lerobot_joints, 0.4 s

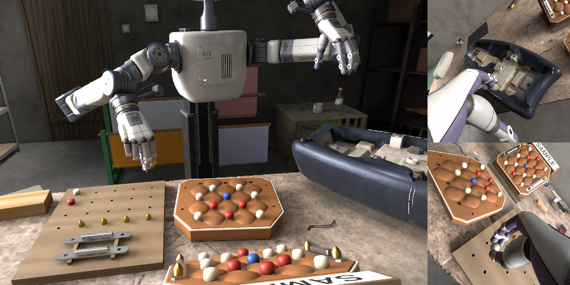R joints 21 66 -11 115 62 -74 18, 515 -374 101, 0 0 -100, 99 17 0, 11, tips 15 32 125, 24 58 126, 7 59 126, -10 41 60, -21 40 54. L joints 92 45 -59 110 69 -102 56, 541 188 311, 0 0 -100, -100 0 0, 96, tips 15 12 123, 21 -106 124, 4 -106 125, -13 -107 122, -28 -104 102. Torso joints 694. Base. Camera 1253 -477 436, -86 35 -36, 38 92 -2
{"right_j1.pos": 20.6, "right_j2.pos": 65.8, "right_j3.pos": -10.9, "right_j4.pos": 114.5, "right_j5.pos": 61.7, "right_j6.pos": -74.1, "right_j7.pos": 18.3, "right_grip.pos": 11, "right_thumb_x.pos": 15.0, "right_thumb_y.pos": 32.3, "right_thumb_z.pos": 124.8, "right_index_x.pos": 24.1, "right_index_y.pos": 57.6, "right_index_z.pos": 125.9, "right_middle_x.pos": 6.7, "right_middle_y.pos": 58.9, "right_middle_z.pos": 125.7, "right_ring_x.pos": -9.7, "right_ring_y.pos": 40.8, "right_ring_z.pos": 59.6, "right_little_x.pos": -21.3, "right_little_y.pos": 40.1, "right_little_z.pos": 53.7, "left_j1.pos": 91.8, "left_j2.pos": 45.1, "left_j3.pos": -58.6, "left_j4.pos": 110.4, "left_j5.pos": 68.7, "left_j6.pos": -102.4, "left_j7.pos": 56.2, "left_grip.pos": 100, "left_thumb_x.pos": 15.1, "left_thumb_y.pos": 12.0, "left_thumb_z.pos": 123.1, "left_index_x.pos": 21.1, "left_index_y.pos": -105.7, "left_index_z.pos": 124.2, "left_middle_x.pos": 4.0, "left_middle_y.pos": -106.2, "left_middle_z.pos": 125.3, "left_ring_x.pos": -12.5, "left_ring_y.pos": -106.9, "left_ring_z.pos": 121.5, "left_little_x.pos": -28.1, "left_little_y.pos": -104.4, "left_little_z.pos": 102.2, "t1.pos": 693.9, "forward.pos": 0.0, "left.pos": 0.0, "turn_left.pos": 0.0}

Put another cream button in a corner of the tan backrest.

{"right_j1.pos": 37.6, "right_j2.pos": 49.5, "right_j3.pos": -25.9, "right_j4.pos": 113.6, "right_j5.pos": 48.7, "right_j6.pos": -84.9, "right_j7.pos": 26.3, "right_grip.pos": 0, "right_thumb_x.pos": 15.8, "right_thumb_y.pos": 40.4, "right_thumb_z.pos": 122.6, "right_index_x.pos": 23.2, "right_index_y.pos": 53.4, "right_index_z.pos": 124.7, "right_middle_x.pos": 6.5, "right_middle_y.pos": 55.5, "right_middle_z.pos": 124.4, "right_ring_x.pos": -9.8, "right_ring_y.pos": 40.6, "right_ring_z.pos": 60.1, "right_little_x.pos": -20.9, "right_little_y.pos": 40.1, "right_little_z.pos": 53.6, "left_j1.pos": 91.7, "left_j2.pos": 45.2, "left_j3.pos": -58.6, "left_j4.pos": 110.5, "left_j5.pos": 68.7, "left_j6.pos": -102.3, "left_j7.pos": 56.2, "left_grip.pos": 100, "left_thumb_x.pos": 15.1, "left_thumb_y.pos": 12.0, "left_thumb_z.pos": 123.1, "left_index_x.pos": 21.1, "left_index_y.pos": -105.7, "left_index_z.pos": 124.2, "left_middle_x.pos": 4.0, "left_middle_y.pos": -106.2, "left_middle_z.pos": 125.3, "left_ring_x.pos": -12.5, "left_ring_y.pos": -106.9, "left_ring_z.pos": 121.5, "left_little_x.pos": -28.1, "left_little_y.pos": -104.4, "left_little_z.pos": 102.2, "t1.pos": 693.9, "forward.pos": 0.0, "left.pos": 0.0, "turn_left.pos": 0.0}
